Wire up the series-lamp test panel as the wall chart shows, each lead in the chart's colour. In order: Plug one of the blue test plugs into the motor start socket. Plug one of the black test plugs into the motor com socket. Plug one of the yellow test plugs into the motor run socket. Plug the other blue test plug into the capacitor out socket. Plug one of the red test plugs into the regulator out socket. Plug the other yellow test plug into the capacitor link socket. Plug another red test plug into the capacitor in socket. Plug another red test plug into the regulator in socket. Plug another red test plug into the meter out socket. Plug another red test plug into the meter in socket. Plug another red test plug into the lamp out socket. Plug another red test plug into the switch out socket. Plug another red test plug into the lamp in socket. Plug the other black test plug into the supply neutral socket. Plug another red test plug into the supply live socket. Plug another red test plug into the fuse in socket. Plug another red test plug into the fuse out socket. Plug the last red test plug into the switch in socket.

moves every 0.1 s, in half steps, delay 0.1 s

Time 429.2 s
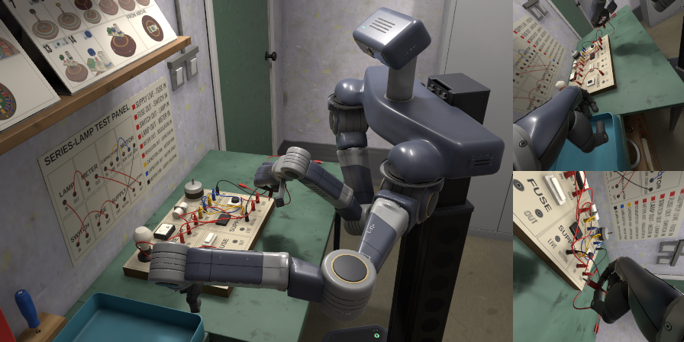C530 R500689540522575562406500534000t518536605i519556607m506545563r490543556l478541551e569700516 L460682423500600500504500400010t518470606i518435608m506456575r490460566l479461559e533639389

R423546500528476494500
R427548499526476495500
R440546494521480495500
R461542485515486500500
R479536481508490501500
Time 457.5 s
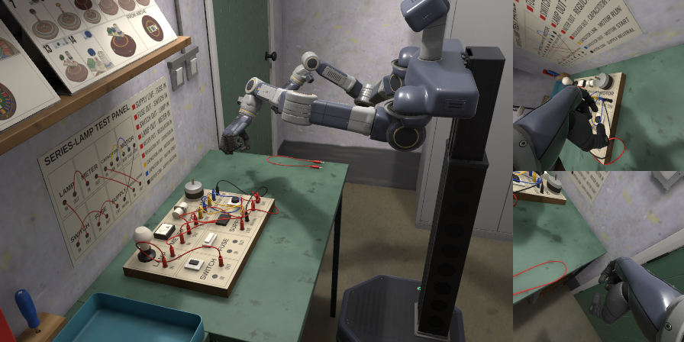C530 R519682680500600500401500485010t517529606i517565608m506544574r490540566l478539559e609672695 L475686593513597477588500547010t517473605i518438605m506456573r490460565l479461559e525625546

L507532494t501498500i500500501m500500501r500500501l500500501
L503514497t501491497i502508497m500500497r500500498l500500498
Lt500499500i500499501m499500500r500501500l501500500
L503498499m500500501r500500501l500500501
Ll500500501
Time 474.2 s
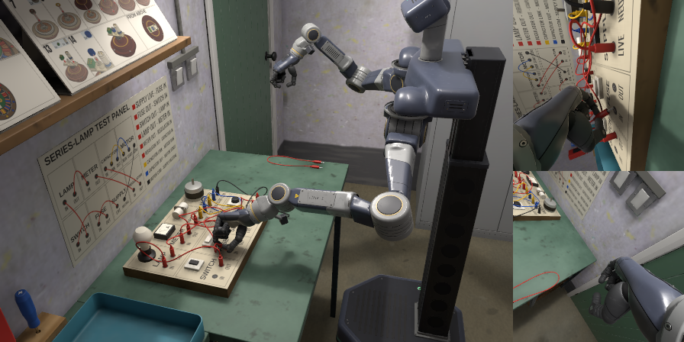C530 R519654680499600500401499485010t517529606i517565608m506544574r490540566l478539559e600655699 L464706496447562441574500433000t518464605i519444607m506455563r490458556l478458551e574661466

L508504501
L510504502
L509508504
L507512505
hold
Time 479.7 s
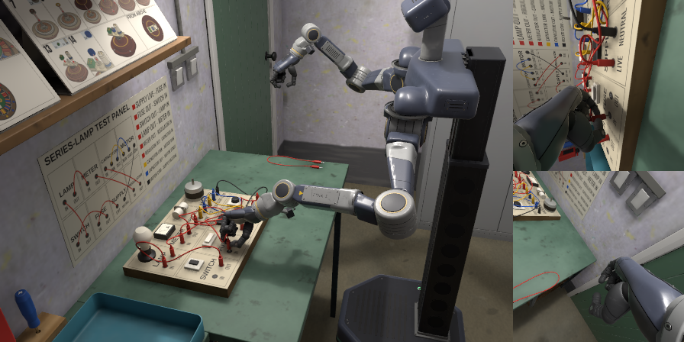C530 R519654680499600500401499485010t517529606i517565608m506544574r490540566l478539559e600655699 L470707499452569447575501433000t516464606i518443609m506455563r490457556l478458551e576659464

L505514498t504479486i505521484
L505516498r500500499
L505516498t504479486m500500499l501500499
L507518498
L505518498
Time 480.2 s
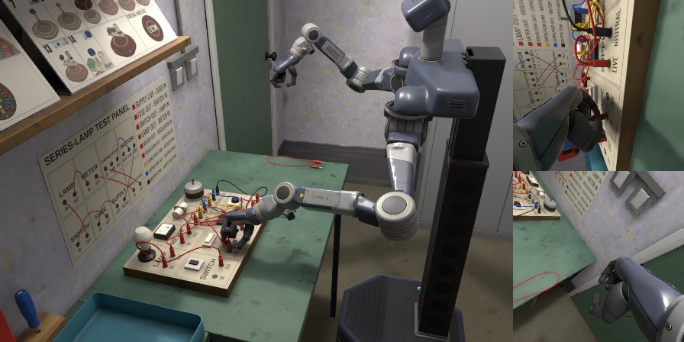C530 R520654680499600500401499485010t517529606i517565608m506544574r490540566l478539559e600655699 L470709500451569447574501433000t516463606i518442609m506455563r490457556l478458551e577661465

L504520500
L503520499
L503520499
L504516500
L504518500501498498500
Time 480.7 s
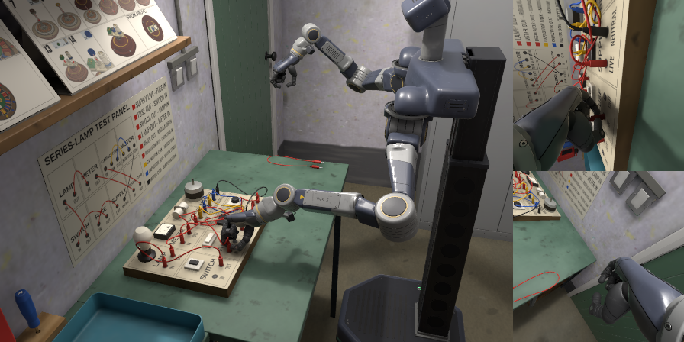C530 R520654680499600500401499485010t517529606i517565608m506544574r490540566l478539559e600655699 L470710499451569447574501433000t515463606i518442609m506455563r490457556l478458551e577662465

hold
hold
hold
L503508499499500497500t505482489i504520486m500500501r500500501l500500501
L502500501t504491495i502510493m500501505r500502503l500500503
L502500501t503503499i500498497m500502508r500502505l501502507
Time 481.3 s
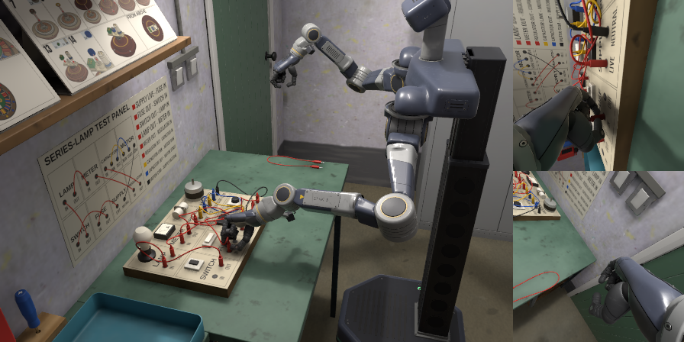C530 R519654680499600500401499485010t517529606i517565608m506544574r490540566l478539559e600655699 L470710499452569446575500434000t515463606i518442609m506456564r490458557l478458552e576662465

L502500501t502507501i499493498m500500506r500502508l500502504
Lt502508502i499492499m500500504r500501508l500501502
L504494501t500506501i499495501m500500502r500500506l500500502
L512480509t500502500m500500504r500500504
L524462522
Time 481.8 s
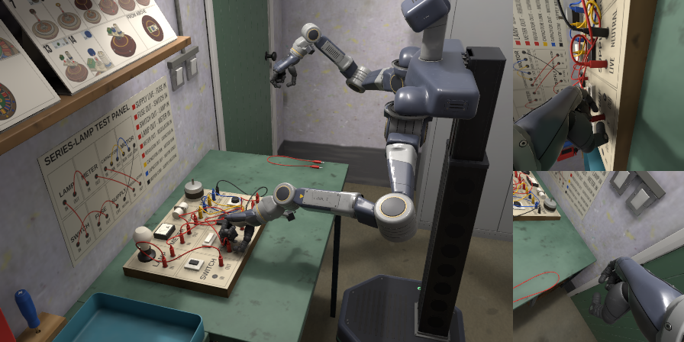C530 R519654680499600500401499485010t517529606i517565608m506544574r490540566l478539559e600655699 L471709500452569446575500434011t518471606i517435608m507457572r490460567l478460558e577661465

L540444550t500499500i500501500r499500500l500500501
L555434579500502500500r500500499l500501502
L560440594503506499500r500500498l500501501e475484503
L558452600505512493500
L556466599508518490500l501500500
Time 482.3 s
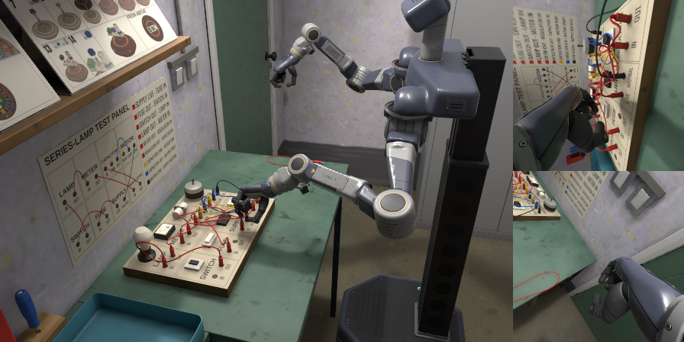C530 R520654680499600500401499485010t517529606i517565608m506544574r490540566l478539559e600654699 L484694521451571450572500430010t518471606i518435608m507457574r490460566l478461559e573657465

L555476601511524487500
L556482599512528485500
L556490597513530484500e459480516
L555494597511530483500
L552496598511530483500
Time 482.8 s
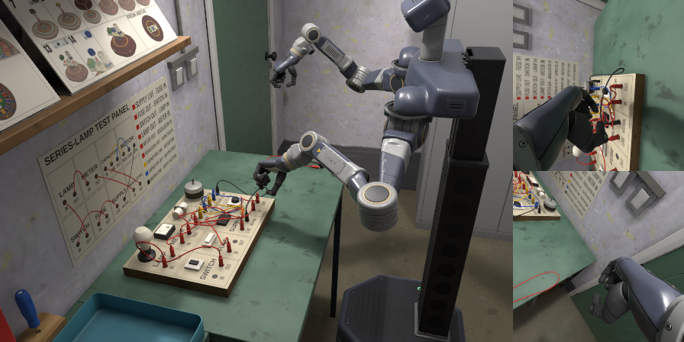C530 R519654680499600500401499485010t517529606i517565608m506544574r490540566l478539559e600655699 L499690549451582470551500414009t518470606i518435608m507457574r490460566l479461559e563654468

L552500598512528481500
L552504593510528480500
L550506591507530481500e445496543
L548508592507530481500e443494546
L546510591505528481500
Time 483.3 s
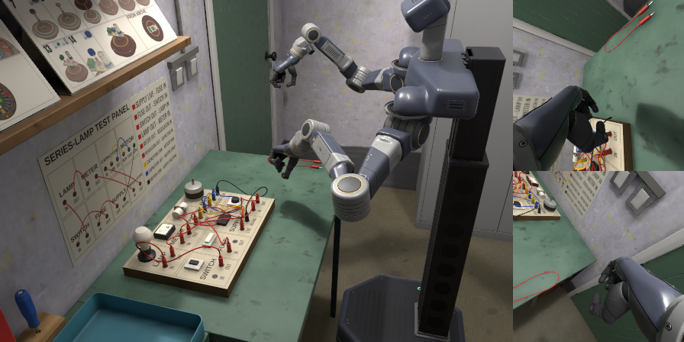C530 R519654680499600500401499485010t517529606i517565608m506544574r490540566l478539559e600655699 L513692576461592489526500403009t518470606i518435608m507457574r490460566l479461559e548653479

L547512589505528481500
L546514587504528480500
L546516587504528480500
L546520585502530479500e458508574
L546522585500532478500e461508577
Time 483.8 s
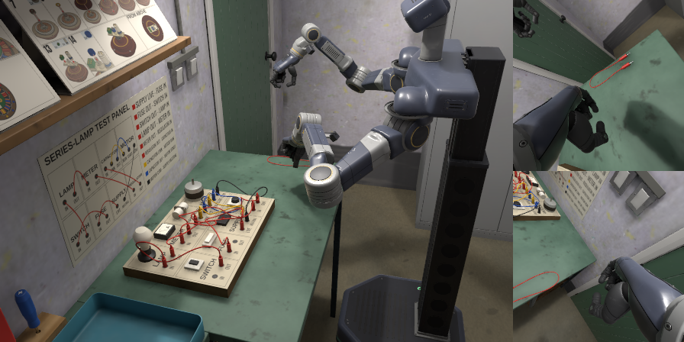C530 R519654680499600500401499485010t517529606i517565608m506544574r490540566l478539559e600654699 L526697600479598500499499400009t518470606i518435608m507457574r490460566l479461559e535656497

L546526585499532480500e466512581
L546530585499530480500e473518590
L546534585498526482500e481522593
L547540583498524484500e489524594
L541544570498518489500e497524578
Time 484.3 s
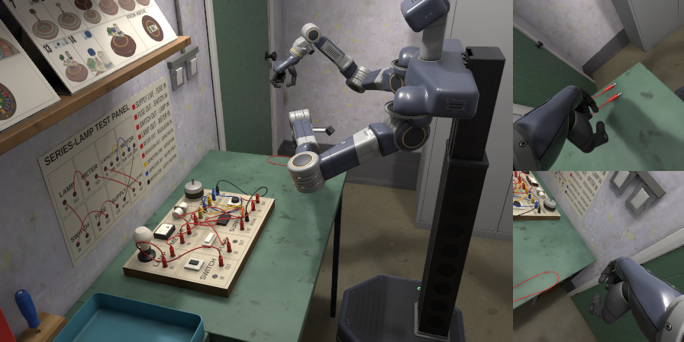C530 R519654680499600500401499485010t517529606i517565608m506544574r490540566l478539559e601654699 L539706624497600500472499404009t518470606i518435608m507457574r490460566l479461559e528660523

L532544551500510494500e503522557
L519538529
L508528512
L504516501
L501504498500500500500
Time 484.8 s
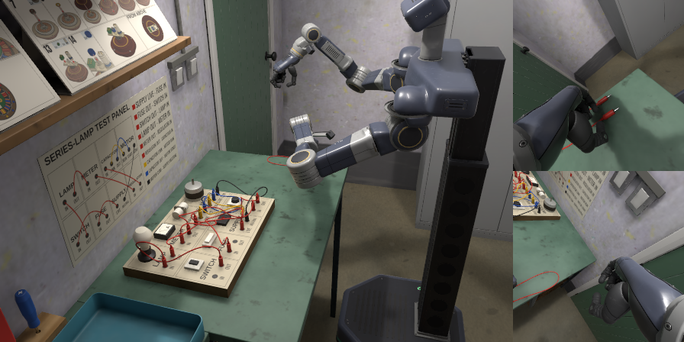C530 R519654680499600500401499485010t517529606i517565608m506544574r490540566l478539559e601655699 L544715632500600500467500405009t518470606i518435608m507457574r490460566l479461559e529664531

hold
L501498498
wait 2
L502498494
hold
L501500496
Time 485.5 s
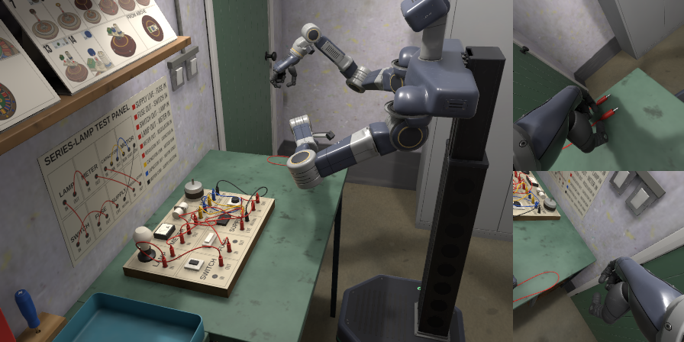C530 R519654680499600500401499485010t517529606i517565608m506544574r490540566l478539559e601655699 L544715632500600500467500406009t518470606i518435608m507457574r490460566l479461559e529664531

hold
hold
hold
L507512503
L510526508500498500500
L508530507
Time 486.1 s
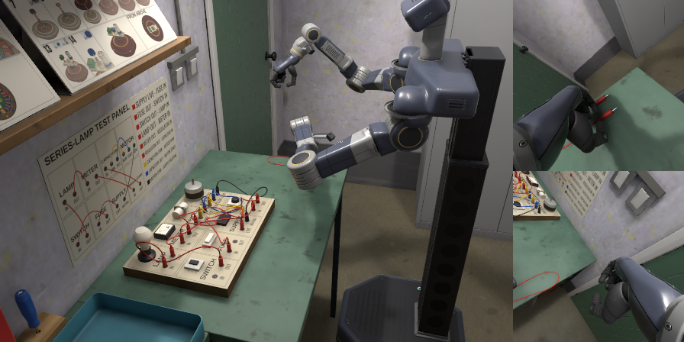C530 R519654680499600500401499485010t517529606i517565608m506544574r490540566l478539559e601655699 L545718633500600500468500405009t518470606i518435608m507457574r490460566l479461559e530666532

L504526501
L501520496
L501514496
hold
hold
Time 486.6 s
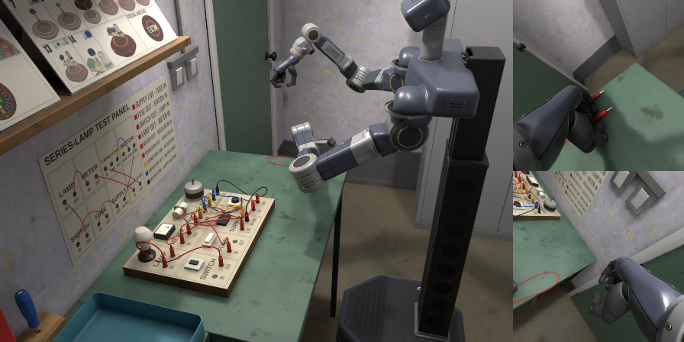C530 R520654680499600500401499485010t517529606i517565608m506544574r490540566l478539559e601654699 L545722634500600500468500405009t518470606i518436607m507457574r490460566l479461559e531668532

hold
Lt500495500i500504501
hold
Li500504501
Li501504500
Lt500499500i501504500
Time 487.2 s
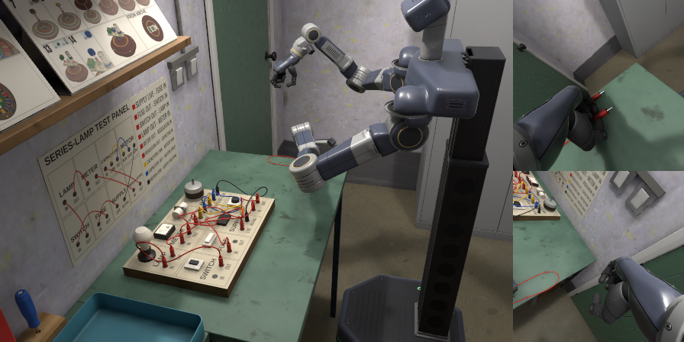C530 R520654680499600500401499485010t517529606i517565608m506544574r490540566l478539559e601655699 L545722634500600500468500405003t518466606i518439607m507457574r490460566l479461559e531668532

Lt500498500i500504500
Lt500500499i500502500
Lt501494496i501506497m500500497r500499498l500500498
Lt502488493i503511493r500500497
Lt502487493i503512493m500500497r500500497l501500497
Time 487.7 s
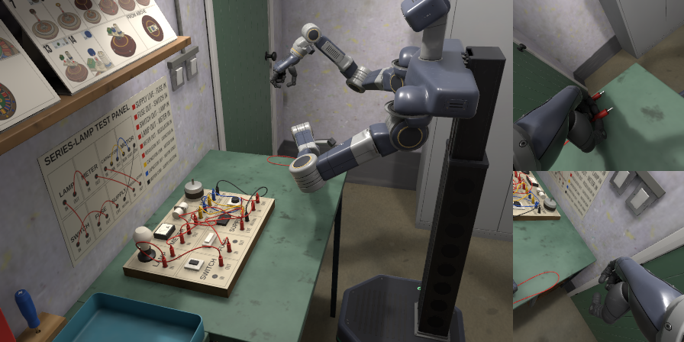C530 R519654680499600500401499485010t517529606i517565608m506544574r490540566l478539559e601655699 L545723634500600500468500405000t518464605i519442606m507456573r490460565l479461558e531668532

Lt501487494i501513494m500500497r500500497
Lt502487494m500500497r500500497l501499498
L500492494m500500497r500500497l500500498
L495476490t505487493m500500497r500500497l500500498e491484494
L489460472e491478475
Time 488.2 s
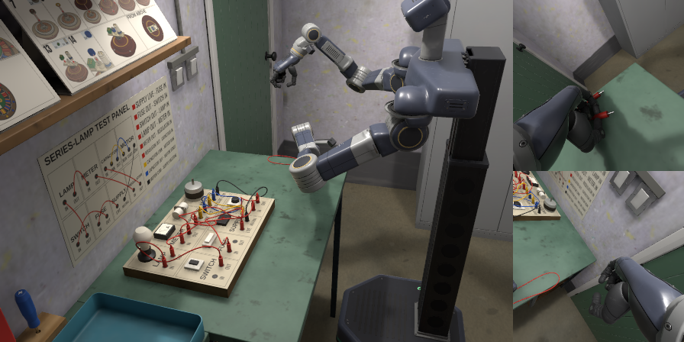C530 R520654680499600500401499485010t517529606i517565608m506544574r490540566l478539559e601655699 L545722633500600500468500405000t516463605i520443607m507456568r490460560l479460555e530667531

L482450441i502513492m500500497r500499497l500499498e494480444
L473448414e502482417
L470454396500498500500e512486404
L468460389501498503500t502487493m500499498r499499499l500499499e523488397
L468466389501496503500e533490399
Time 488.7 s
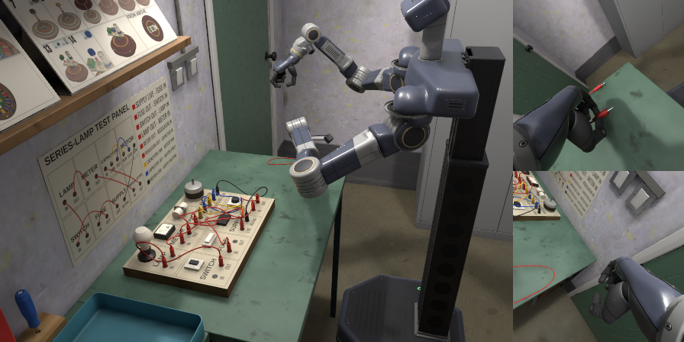C530 R519654680499600500401499485010t517529606i517565608m506544574r490540566l478539559e601655699 L538709613499600501469500405000t518463605i518443607m507456564r490459557l479459552e532663509

L466468390501496503500e541488400
L466468388499494504500r500499499l500499499
L467470386499494504500
L467472386500492504500
L465472387502490507500e569490424
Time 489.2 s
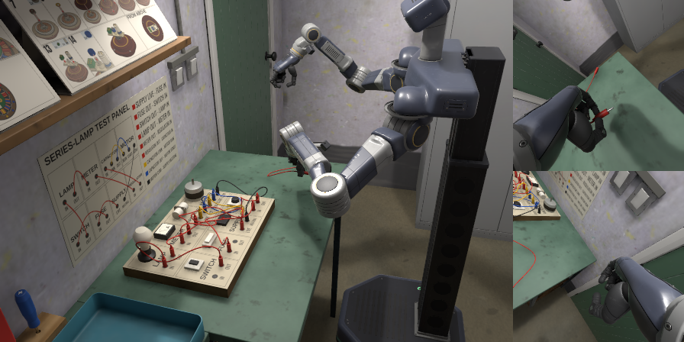C530 R519654680499600500401499485010t517529606i517565608m506544574r490540566l478539559e601655699 L528701583495600502474500403000t518463605i518443607m507455563r490458556l478458551e547661483

L463474385502490507500e569484433
L463474385501488509500
L462474384501486509500
L461476386500486511500e569494460
L459478385500484511500e564492467
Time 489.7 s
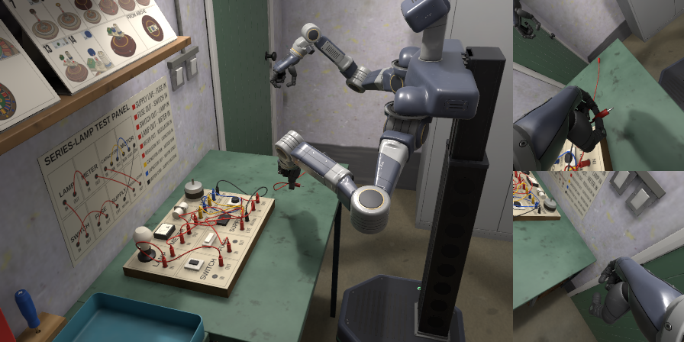C530 R519654680499600500401499485010t517529606i517565608m506544574r490540566l478539559e600655699 L517694552487599503486501401000t518463605i519443607m507455563r490458556l478458551e568659467

L459478385499482513500e560494474
L457478384499480514500e553494480
L455480386498478516500e549498485
L451482389499474519500e543498489
L449486394496470520500t501488494i503513491r500499500
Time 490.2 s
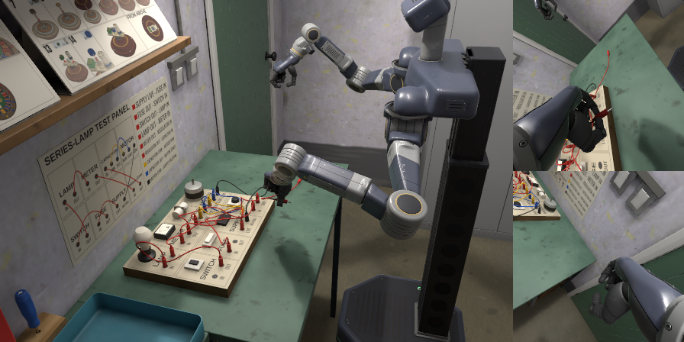C530 R519654680499600500401499485010t517529606i517565608m506544574r490540566l478539559e600655699 L504688520473596499505500400000t518463605i519443607m507455563r490458556l478458551e583658462

L447488400496468522500
L444494412494466526500e524510499
L446500425492462527500
L449506448488462525500
L455512472488462525500
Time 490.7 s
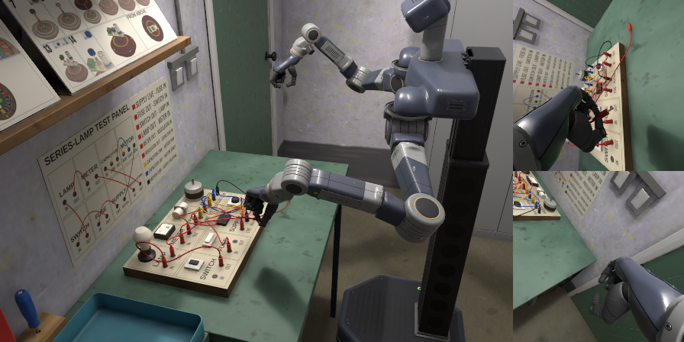C530 R519654680499600500401499485010t517529606i517565608m506544574r490540566l478539559e600655699 L488686495456588483536500407000t518463605i519443607m507455563r490457556l478458551e590661462

L464516494487466523500
L472516511488472519500
L477516519489476517500
L482516523490478515500
L486514525490480513500
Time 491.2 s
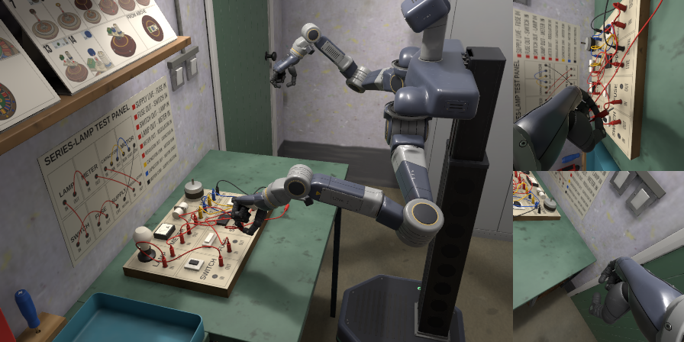C530 R519654680499600500401499485010t517529606i517565608m506544574r490540566l478539559e600655699 L479691494449576460561499421000t518463605i519443607m507455563r490457556l478458551e589667464

L488514525491480512500
L490516526489480511500
L490518526489482511500
L490518526489480511500
L488520525487480510500
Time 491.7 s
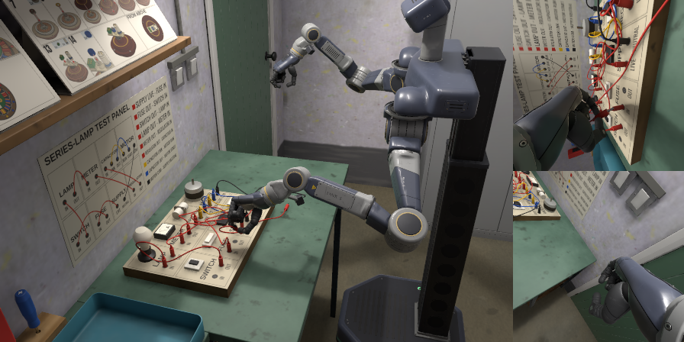C530 R519654680499600500401499485010t517529606i517565608m506544574r490540566l478539559e600655699 L475695500450567445575500433000t518463605i519443607m507455563r490457556l478458551e583679472

L485522526486480509500
L485524522487480510500
L484526513488482508500
L482528502491486505500e480514524
L486526492494492504500e489506513
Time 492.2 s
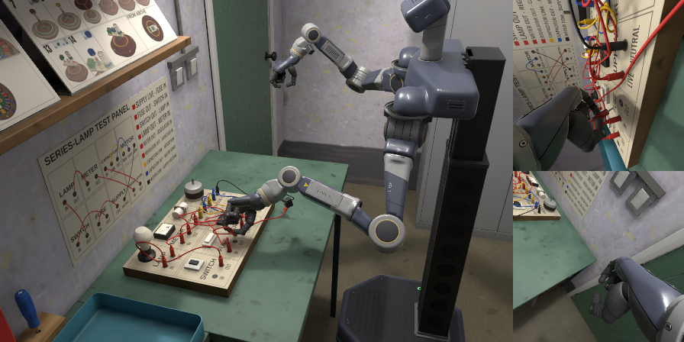C530 R519654680499600500401499485010t517529606i517565608m506544574r490540566l478539559e600655699 L471702505457557429585500448000t518463605i519443607m507455563r490457556l478458551e576687482

L491522490t502488495i503514490
L497514492
L500506496500500500500
hold
hold
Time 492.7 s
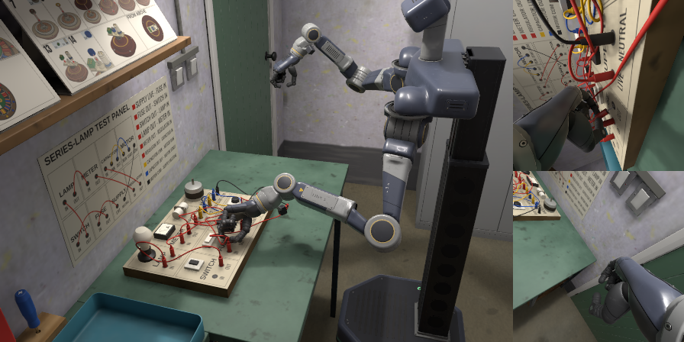C530 R520654680499600500401499485010t517529606i517565608m506544574r490540566l478539559e600655699 L469706503458554427587500450000t518464605i519443607m507455563r490457556l478458551e576688483

L504498501
L505494504
L507494505
L508496507
L507500505
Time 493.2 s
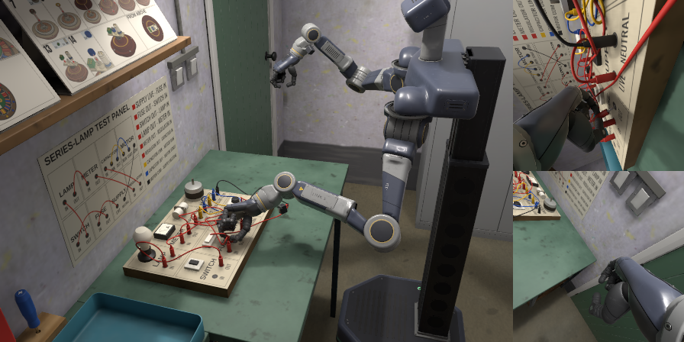C530 R519654680499600500401499485010t517529606i517565608m506544574r490540566l478539559e600655699 L469705504458555427587500450000t518463605i519443607m507455563r490457556l478458551e576688483

L506504502
L507506503
L510508506
L509512506
L505516504
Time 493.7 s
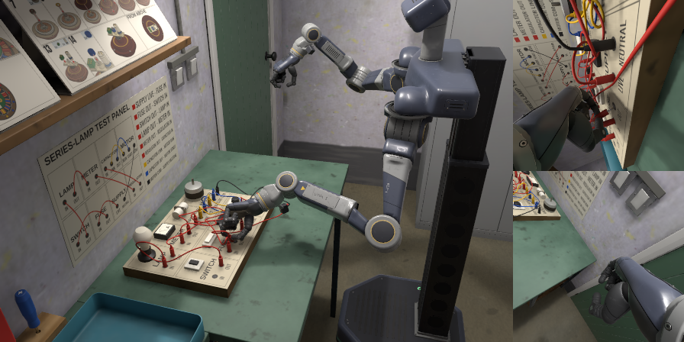C530 R519654680499600500401499485010t517529606i517565608m506544574r490540566l478539559e600655699 L470705504458554427587501450000t518464606i519443607m507455563r490457556l478458551e577689484

hold
hold
L504512506
hold
hold
